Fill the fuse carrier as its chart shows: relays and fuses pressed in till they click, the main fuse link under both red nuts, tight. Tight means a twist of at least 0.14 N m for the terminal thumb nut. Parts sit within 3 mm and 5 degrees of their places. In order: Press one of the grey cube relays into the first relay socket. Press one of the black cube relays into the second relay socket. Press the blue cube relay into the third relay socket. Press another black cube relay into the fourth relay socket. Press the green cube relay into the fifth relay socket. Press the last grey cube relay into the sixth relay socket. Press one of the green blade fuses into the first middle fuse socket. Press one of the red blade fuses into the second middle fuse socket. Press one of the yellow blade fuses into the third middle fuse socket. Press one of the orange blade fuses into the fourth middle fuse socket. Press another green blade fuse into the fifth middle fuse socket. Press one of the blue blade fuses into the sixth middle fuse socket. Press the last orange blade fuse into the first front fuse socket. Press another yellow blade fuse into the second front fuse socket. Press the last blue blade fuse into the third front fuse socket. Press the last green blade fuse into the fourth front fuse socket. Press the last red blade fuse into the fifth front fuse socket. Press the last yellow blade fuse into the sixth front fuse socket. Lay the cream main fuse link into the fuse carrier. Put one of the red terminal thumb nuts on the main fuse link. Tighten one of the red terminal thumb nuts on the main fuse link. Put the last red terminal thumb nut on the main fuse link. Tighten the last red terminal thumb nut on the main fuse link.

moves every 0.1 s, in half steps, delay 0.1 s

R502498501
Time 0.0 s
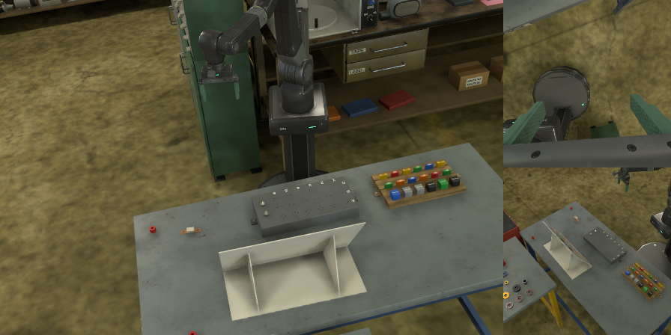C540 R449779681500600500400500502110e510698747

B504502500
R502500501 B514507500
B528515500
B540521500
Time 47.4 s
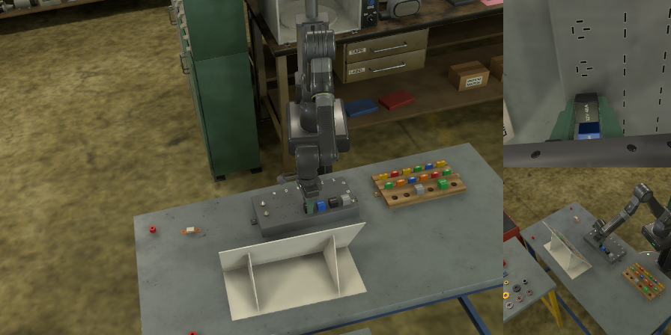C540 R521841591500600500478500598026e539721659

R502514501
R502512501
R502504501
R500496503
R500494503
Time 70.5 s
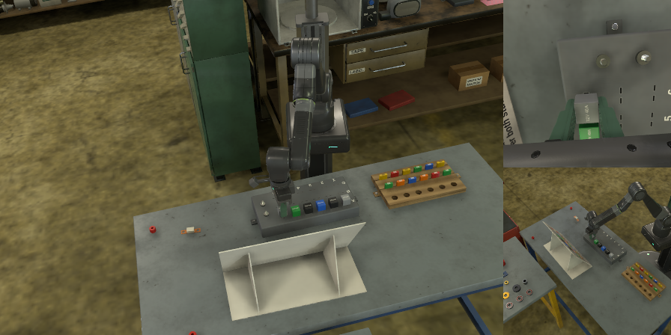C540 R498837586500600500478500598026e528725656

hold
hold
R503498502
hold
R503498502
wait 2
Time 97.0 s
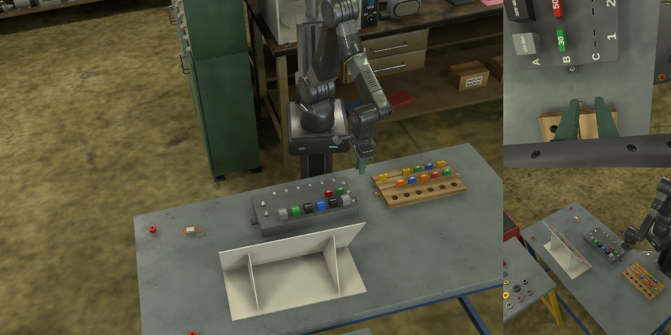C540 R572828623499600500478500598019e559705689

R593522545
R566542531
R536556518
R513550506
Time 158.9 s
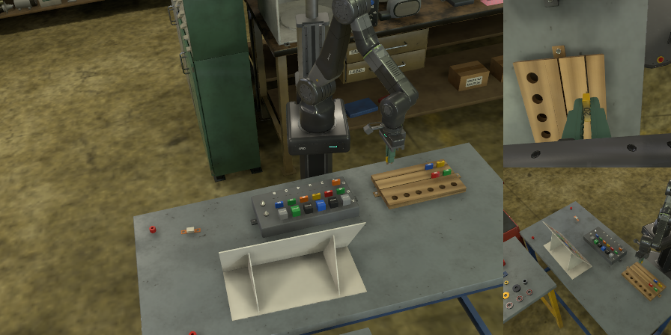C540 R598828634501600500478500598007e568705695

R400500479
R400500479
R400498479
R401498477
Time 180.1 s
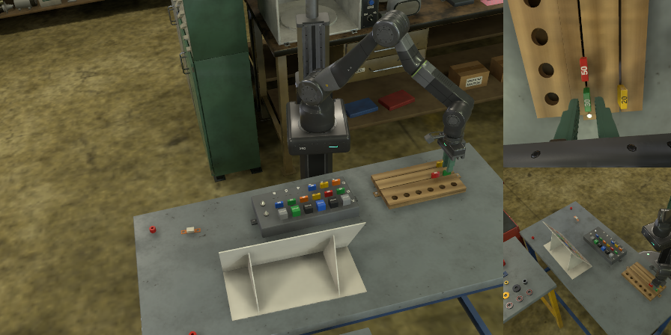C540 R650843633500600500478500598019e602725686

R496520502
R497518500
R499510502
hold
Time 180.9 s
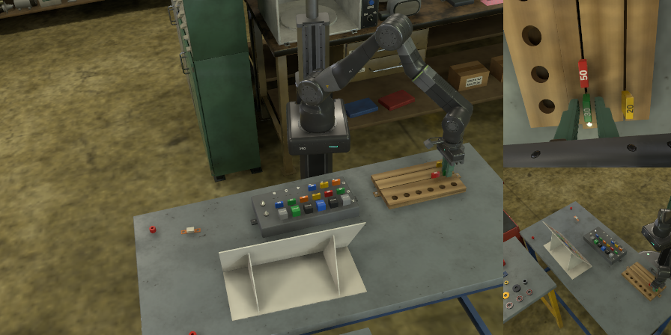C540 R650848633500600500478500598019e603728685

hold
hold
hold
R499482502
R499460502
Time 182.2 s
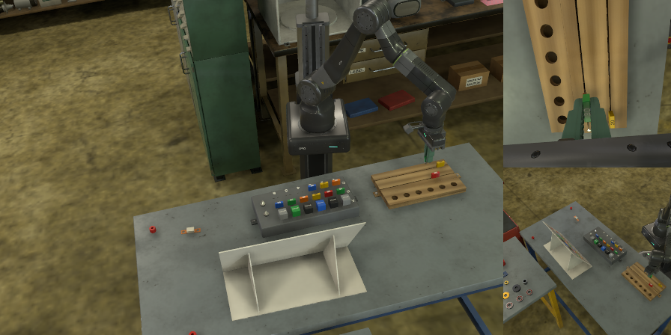C540 R627827630500600500478500598007e586714690

R387498487
R387498487
R387500487
R387500487
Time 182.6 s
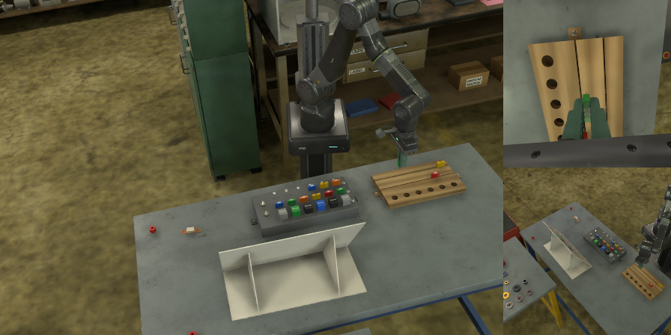C540 R604827626500600500478500598007e574709690

R387498487
R387498487
R387498487
R387498487
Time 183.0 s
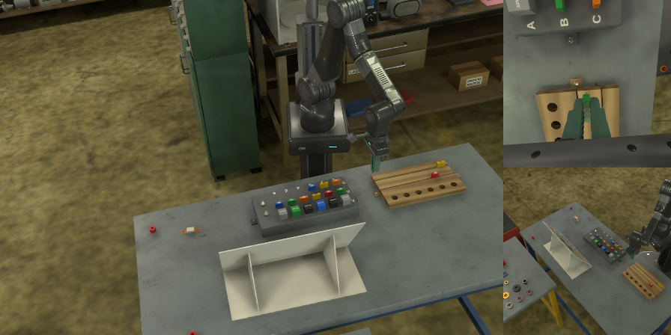C540 R580827623501600500478500598007e563706689

R387500487
R387500487
R389498488
R390498486
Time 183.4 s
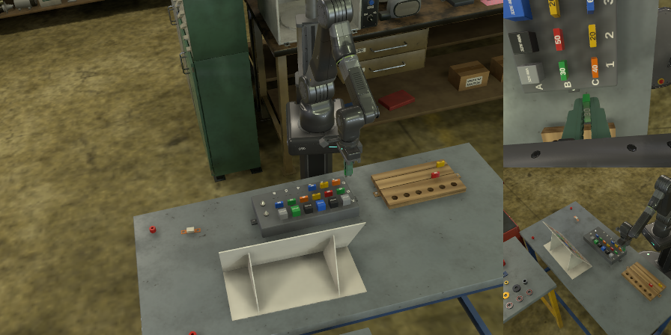C540 R558828620501600500478500598007e554705687

R388498485
R387500487
R389502488
R393508486
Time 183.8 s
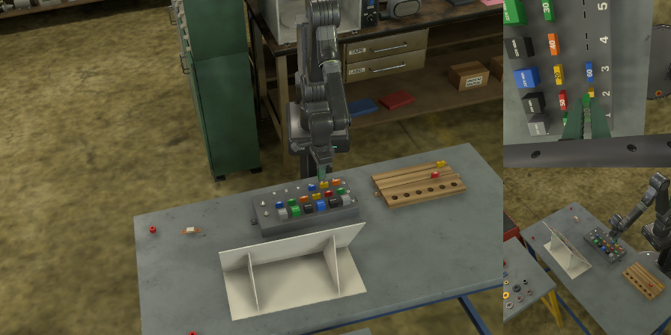C540 R532828617501600500478500598007e545706684

R413522488
R440534492
R468536497
R490528500
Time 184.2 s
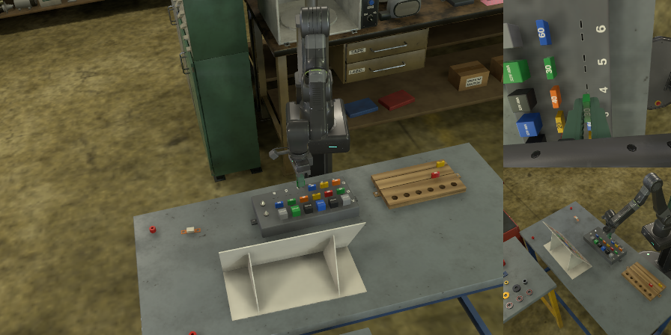C540 R515833615500600500478500598007e537709678

R500516503
hold
hold
hold
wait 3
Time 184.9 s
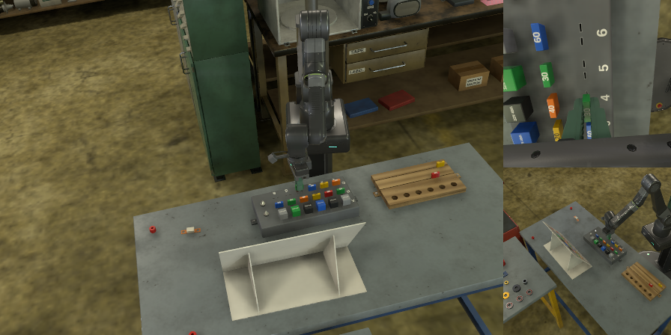C540 R514836614500600500478500598007e536710675

R503498502
hold
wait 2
R500502503
R500506503
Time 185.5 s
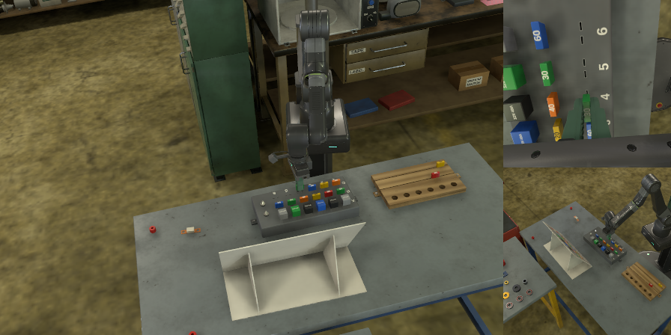C540 R515836614500600500478500598007e536710675

R500508503
R500506503
R499506502
R499506502
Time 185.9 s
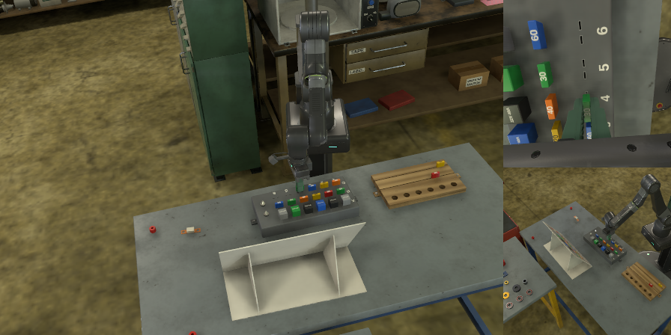C540 R515838615500600500478500598007e536711674

R499506502
hold
hold
hold
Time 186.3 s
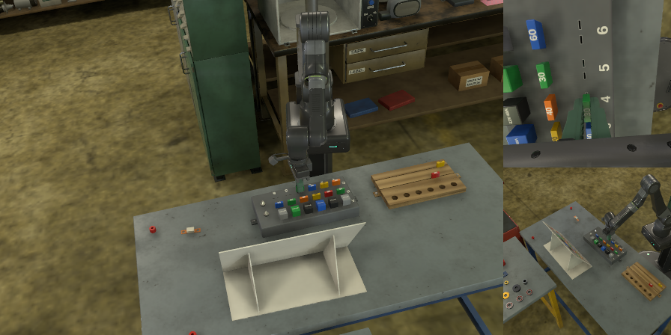C540 R515839615500600500478500598007e536711673

R499506502
R499512502
R499516502
R499516502
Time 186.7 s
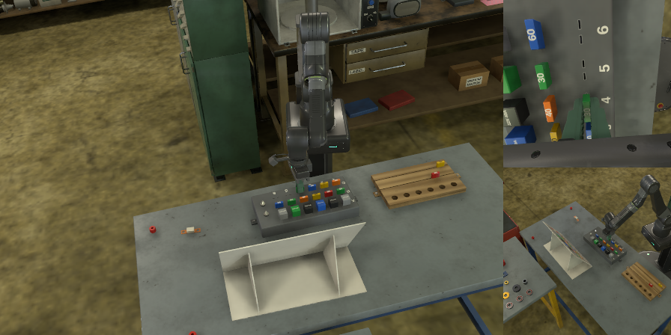C540 R515839615500600500478500598007e536712673

R499518502
R499516502
hold
hold
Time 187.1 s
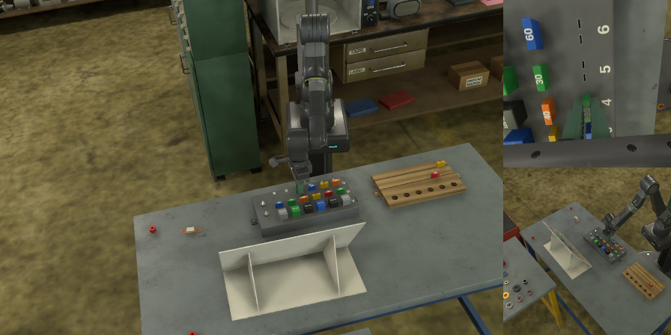C540 R515841615500600500478500598007e536712672

R499504502
R499498502
R499496502
hold
hold
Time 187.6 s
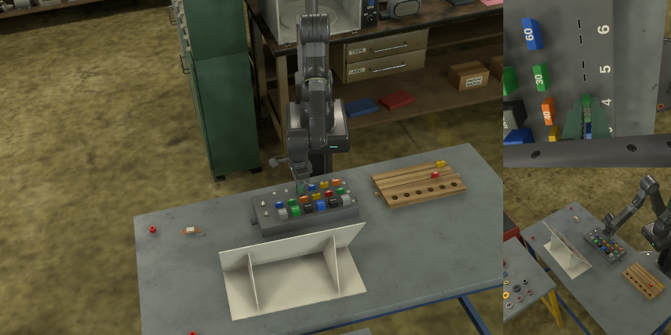C540 R515841615500600500478500598007e536712672

R499496502500500500514
R499496502500500500512
hold
hold
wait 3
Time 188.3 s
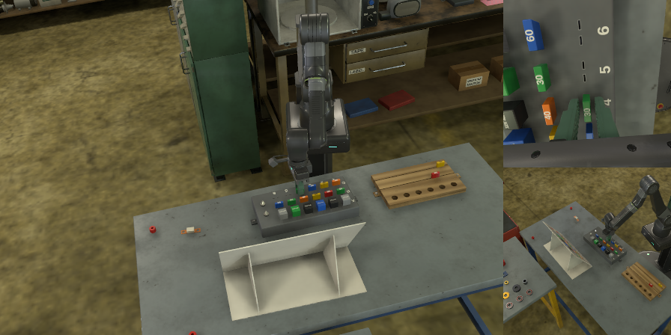C540 R515840615500600500478500598019e536712672

hold
R500478503
R506456502
R528442505
R556442510
R584460512
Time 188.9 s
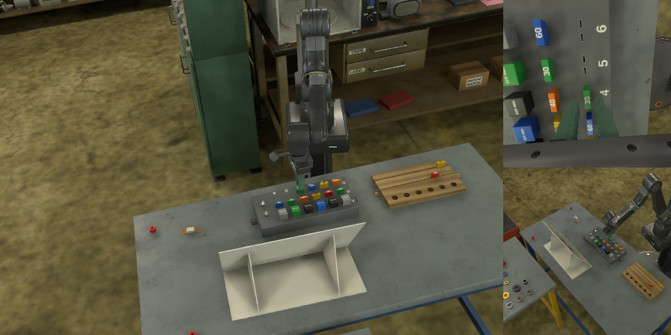C540 R517833615500600500478500598019e537709678

R600482514
R606496513
R606498516
R606498516
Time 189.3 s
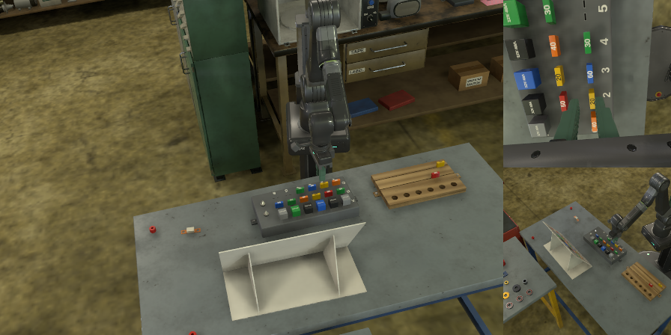C540 R534828617500600500478500598019e546706684

R606498516
R607500514
R607500514
R606500516
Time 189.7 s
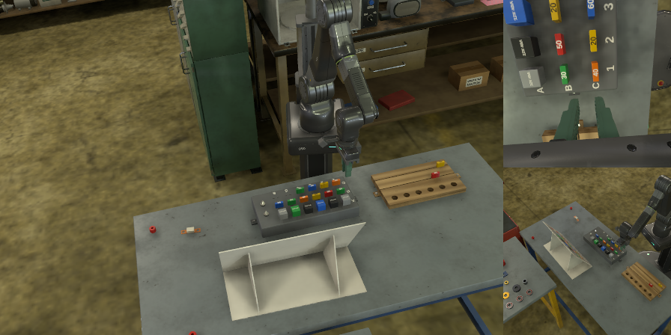C540 R557827620499600500478500598019e555705687

R605498515
R605498515
R606500513
R607500514
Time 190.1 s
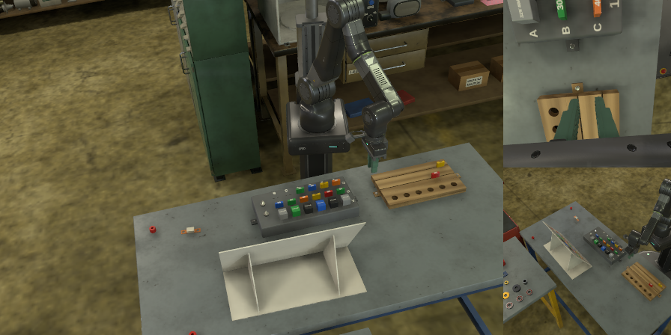C540 R580827623499600500478500598019e564706689

R606498516
R605498515
R605500515
R605500515
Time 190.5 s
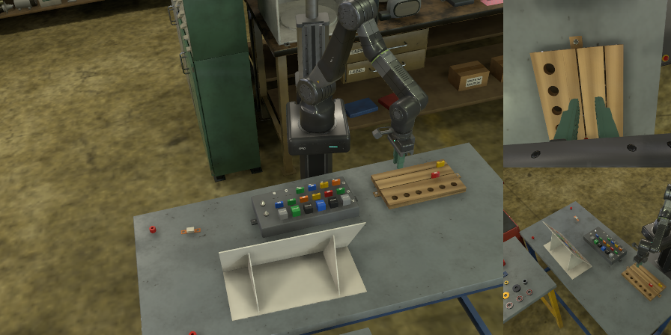C540 R606827626499600500478500598019e574709689

R605500515
R603508513
R596522513
R566542510
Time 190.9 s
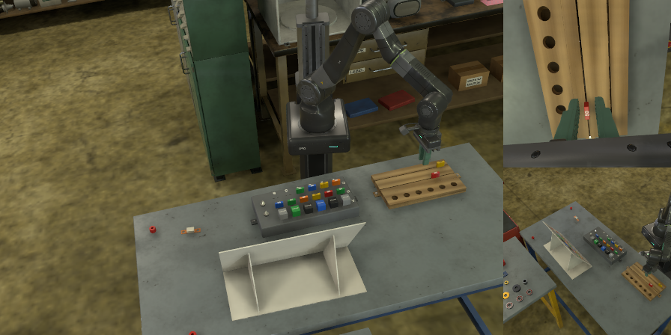C540 R629828629499600500478500598019e586714689

R535554505
R513548502
R502532501
R496514502
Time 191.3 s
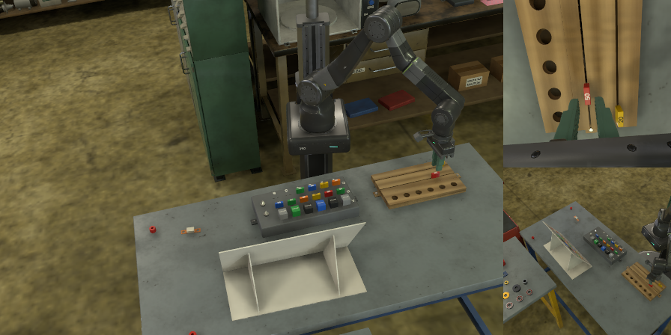C540 R639837630499600500478500598019e595721686

hold
hold
R499498502
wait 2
R497498500
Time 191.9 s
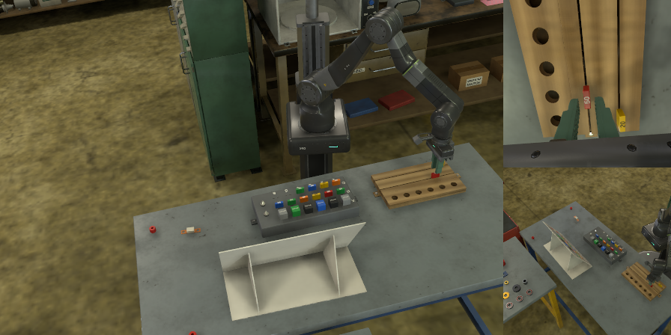C540 R639840630500600500478500598019e595721686

hold
R496498502
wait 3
R499510502
R499520502
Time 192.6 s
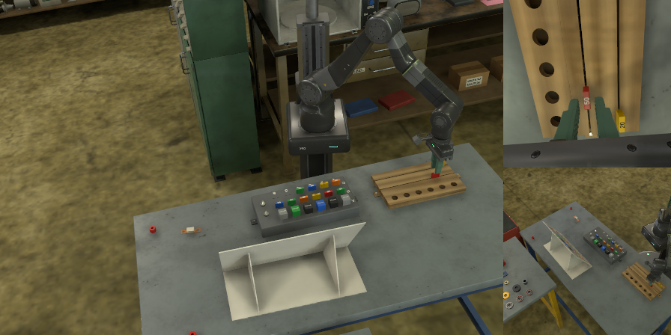C540 R639841630500600500478500598019e595721686

R497524500
R497522500
R497522500
R499518502
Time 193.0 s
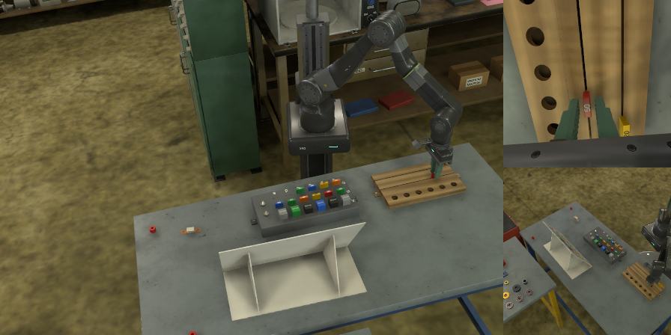C540 R639845630500600500478500598019e597723684

hold
hold
R499498502500500500480
hold
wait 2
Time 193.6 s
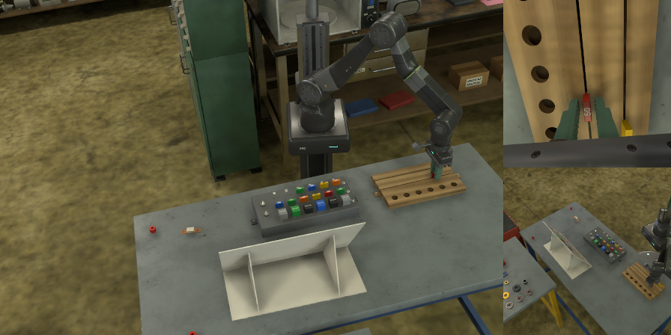C540 R639848630500600500478500598019e598725683

hold
hold
hold
hold
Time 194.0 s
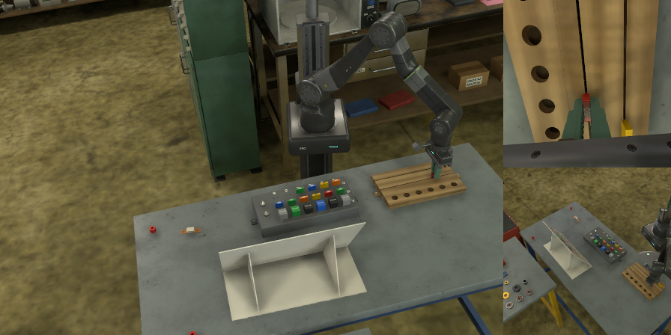C540 R639848630500600500478500598007e598725683

R496482502
R496462502
R496436502
R490420500
R461424497
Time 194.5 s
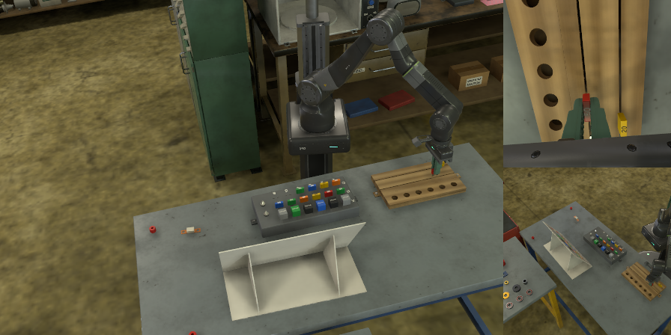C540 R639841630500600500478500598007e595721686

R427438493
R403464488
R392486488
R387498487
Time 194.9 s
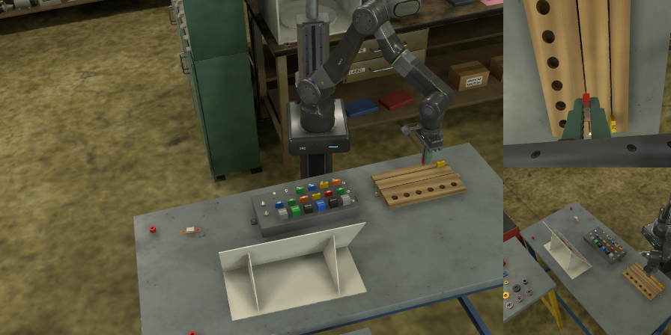C540 R625828629500600500478500598007e583713689

R387498487
R387498487
R387498487
R387500487
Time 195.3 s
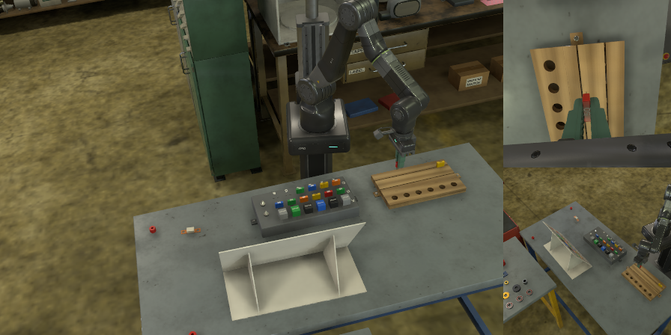C540 R602827625500600500478500598007e572708689

R387500487
R387498487
R389498488
R389498488
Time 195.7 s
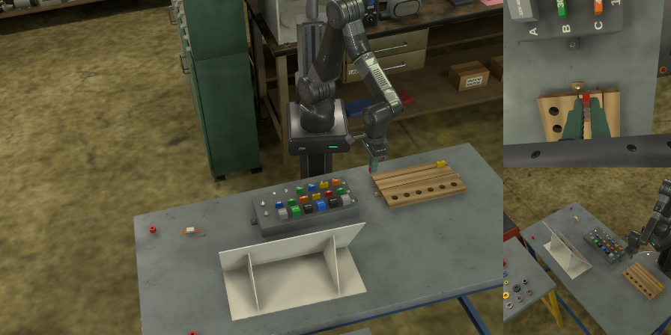C540 R578828622500600500478500598007e561706688

R388500485
R388498485
R387498487
R389498488499500502500
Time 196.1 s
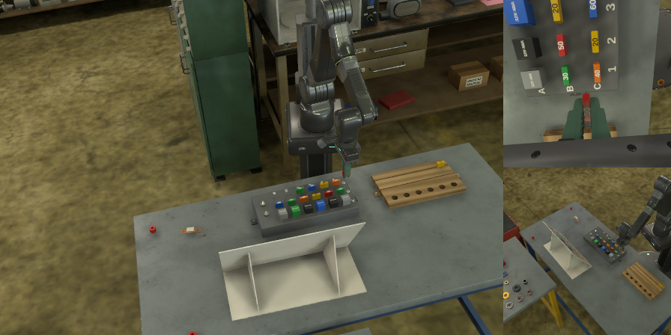C540 R557828619501600500478500598007e552705686

R390500486
R390500486
R387500487
R387502487
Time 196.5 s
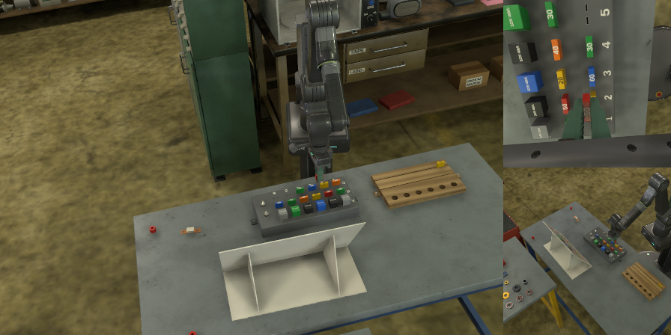C540 R530828616501600500478500598007e543706683

R394506487
R415522489
R439536494
R468536497
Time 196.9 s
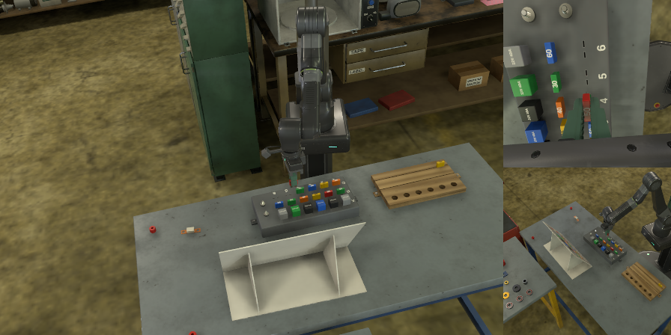C540 R510829613501600500478500598007e533709677

R490528500
R500514503
hold
hold
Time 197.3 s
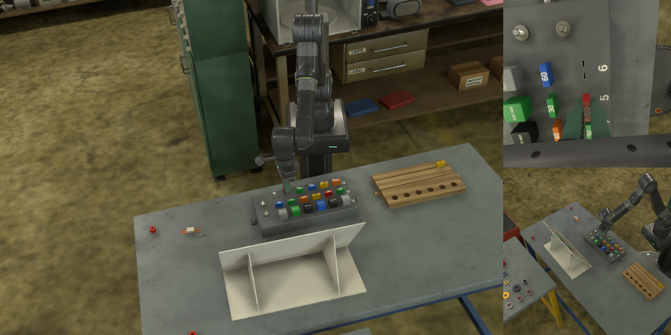C540 R503836612500600500478500598007e531712673

hold
hold
R502500501
R504500501
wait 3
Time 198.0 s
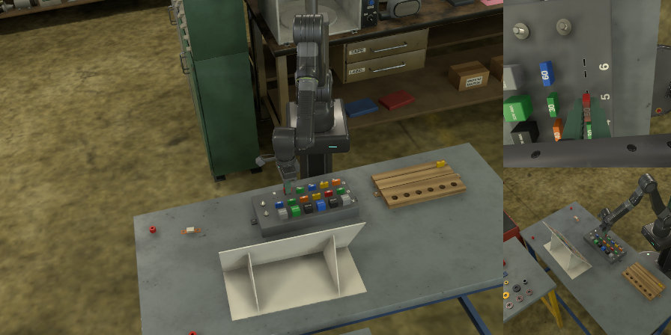C540 R504836612500600500478500598007e531712672

R500502503
R500504503
R500506503
R500506503
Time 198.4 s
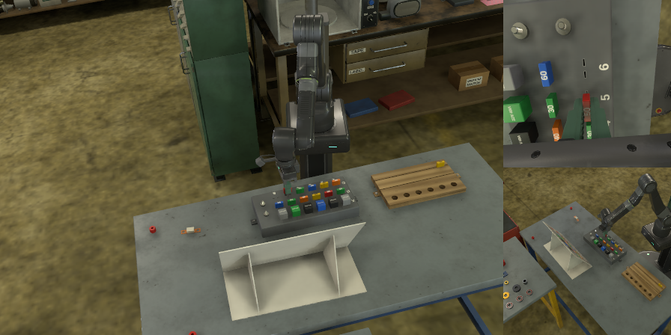C540 R504837612500600500478500598007e531713672

R500506503
R502506501
hold
hold
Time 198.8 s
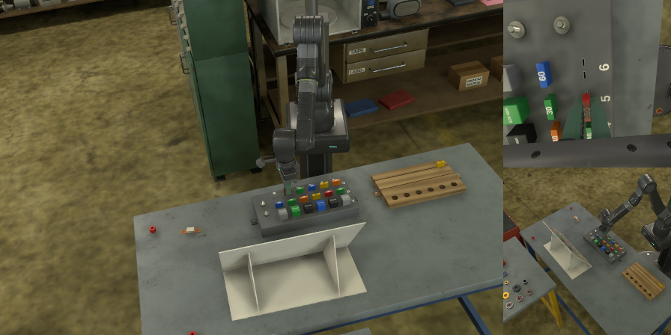C540 R504839612500600500478500598007e531713671

R499502502
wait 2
R499506502
R499512502
R499516502
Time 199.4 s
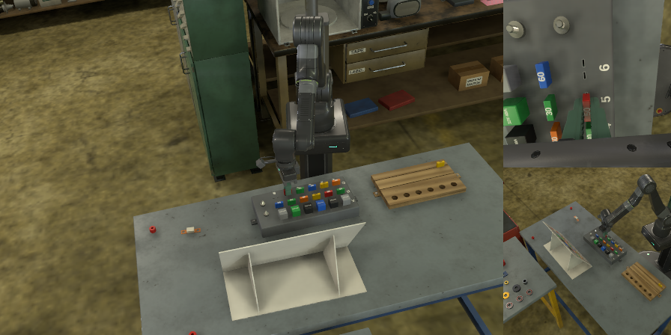C540 R504839612500600500478500598007e531713671

R499516502
R499518502
R499516502
hold
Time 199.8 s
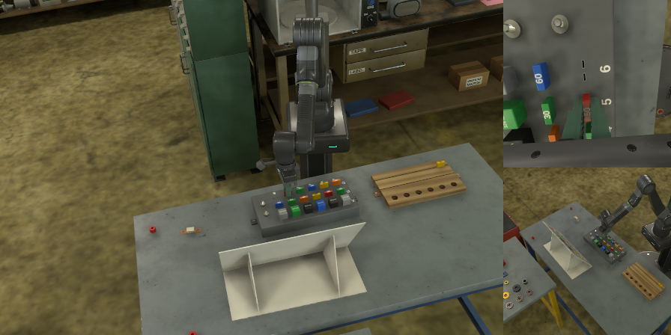C540 R504841612500600500478500598007e530714670

hold
R499504502
R499498502
R499496502
hold
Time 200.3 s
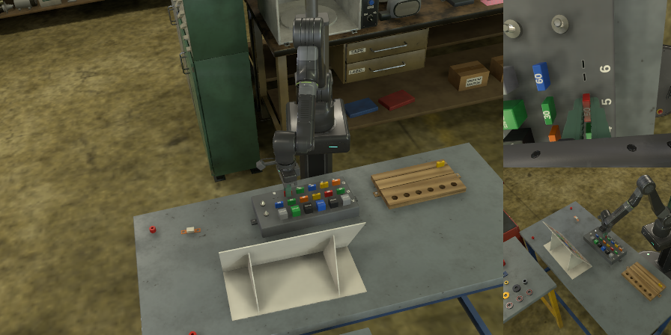C540 R504841612500600500478500598007e530714670

hold
R499496502500500500515
R499496502500500500512
hold
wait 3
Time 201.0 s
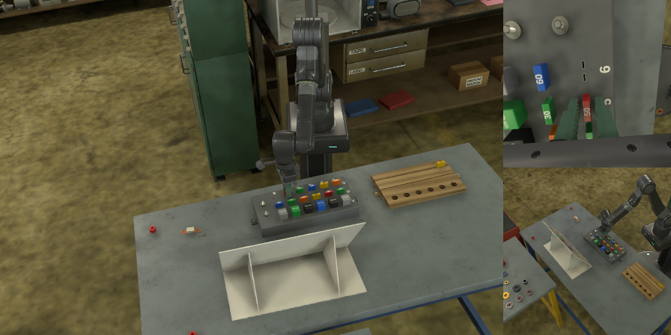C540 R504840612500600500478500598019e530714670

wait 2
R502478501
R506456502
R529440508
R556442515
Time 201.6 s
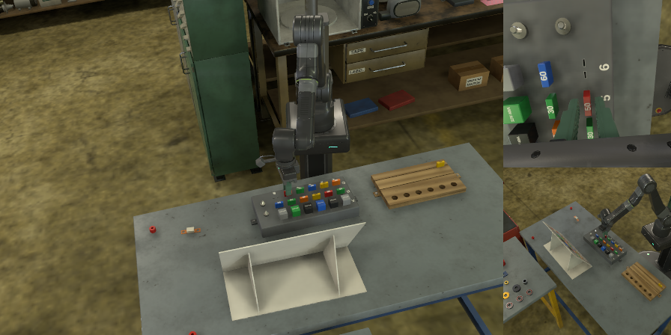C540 R504836612500600500478500598019e531712673

R583460521
R598482524
R603494523
R603498523
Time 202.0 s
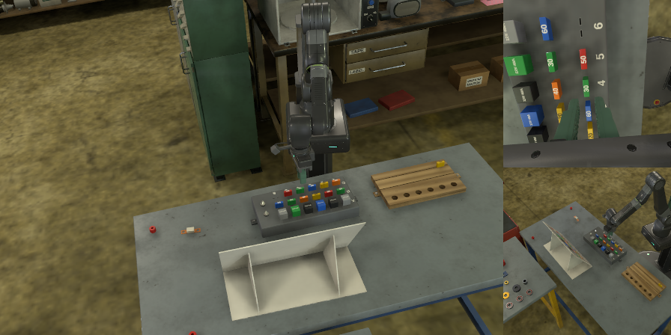C540 R520828616500600500478500598019e539707682

R604500526
R604500526
R604498526
R604498526
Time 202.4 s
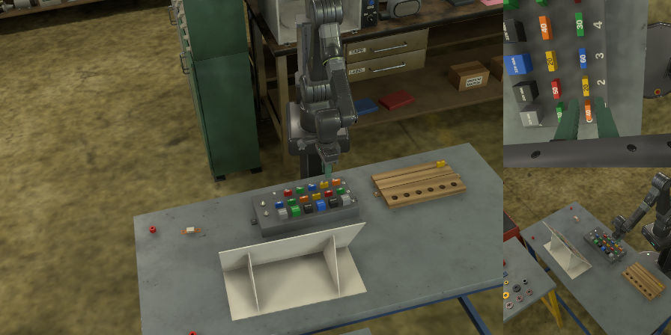C540 R542827621499600500478500598019e548704687

R605500525
R603500523
R603500523
R602498525
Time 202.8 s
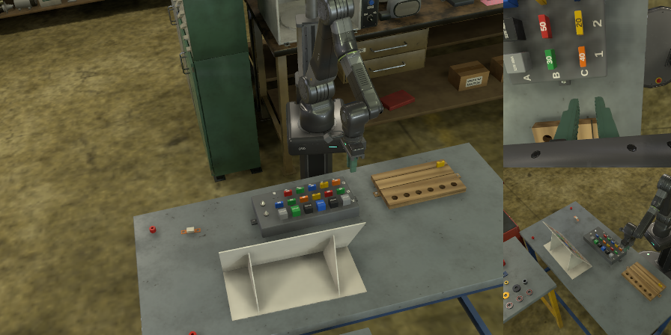C540 R565828626499600500478500598019e556704691

R602498525
R603498523
R603500523
R603500523
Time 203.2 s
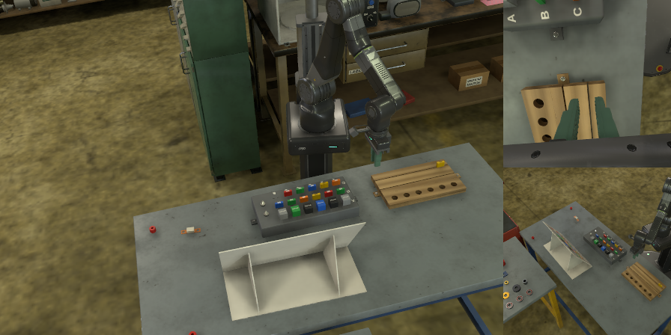C540 R587827631499600500478500598019e564704694

R603500523
R602498525
R602498525
R603498523
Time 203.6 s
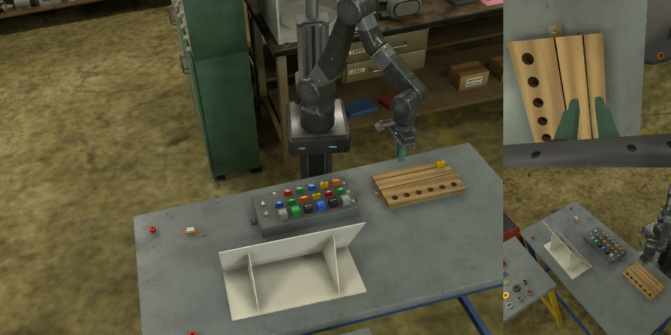C540 R607828636499600500478500598019e574707695

R603500523
R600500524
R598510524
R592522523
